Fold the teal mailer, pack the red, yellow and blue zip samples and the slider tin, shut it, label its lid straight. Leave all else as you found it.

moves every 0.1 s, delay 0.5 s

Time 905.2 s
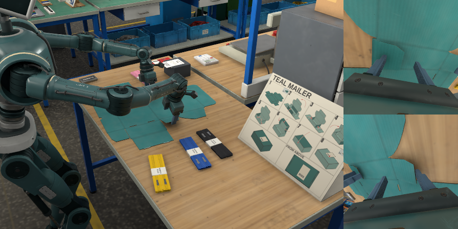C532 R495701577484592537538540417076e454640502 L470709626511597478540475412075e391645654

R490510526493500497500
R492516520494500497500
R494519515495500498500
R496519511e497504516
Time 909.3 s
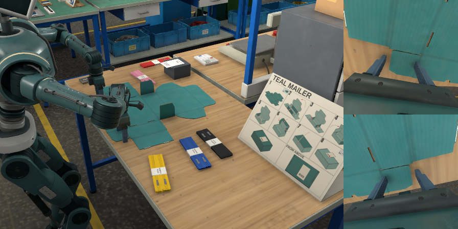C532 R444710551498600506541506409076e449636476 L405711629502600495541495409076e351643682

R498493506489499494500 L503494492511501505500
R497490507499499499500 L504489491501501501500
R496485509509500504500 L505484489491501496500
R494481511516500508507 L505480488484501492507
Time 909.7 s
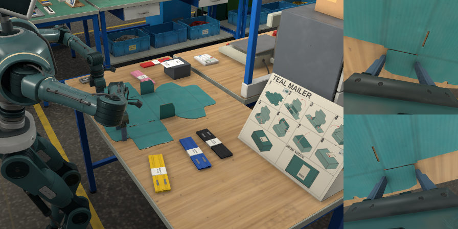C532 R443710553501600498541497409078e452636484 L406711627499600503542503409078e359644680

R495482510517500508500e493493471 L505481489481501491500
R499491500513500506500e491496470 L500488499481500491500
R504501489508499504500e490498474 L496497510482500492500
R506514486502500501500 L495507514483500492500
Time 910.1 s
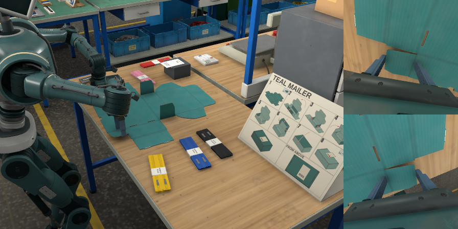C532 R443706553507599486541485410078e453634488 L407707626493599514541516410078e364642678

R504521490499500500500 L496513510485500492500
R500521499 L500514503486500493500
R498516505 L503510496488500494500
R497510507 L505500491492500496500
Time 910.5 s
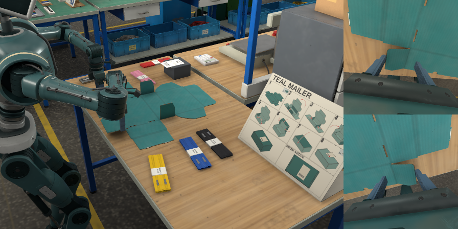C532 R443700554498600505541505409075e450632477 L407701625504599490541489410075e348640684

R498504505 L505490489496500498500
L506484485
R498500503 L507484482
L509486479500500501500
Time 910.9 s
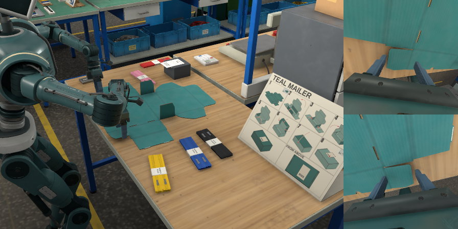C532 R444708551497600505541506409075e449635477 L406706628514594469539466415075e335641686

L511489475502500502500
L513495472505500502500e539504491
L513502471506500503500e543504488
L511509475506500503500
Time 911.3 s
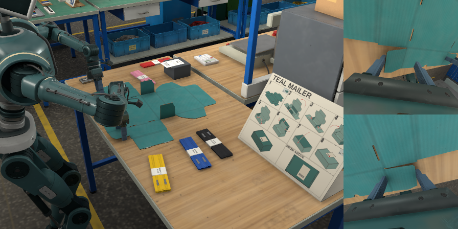C532 R443710553498600504541505409076e450636478 L408702623517592464538460416076e338641685

R500500501501500500500 L509515480506500503500
R500497501507500503500 L506518486505500502500
R499495501514500506500 L505518490503500501500
R499493500517500508500 L502516494
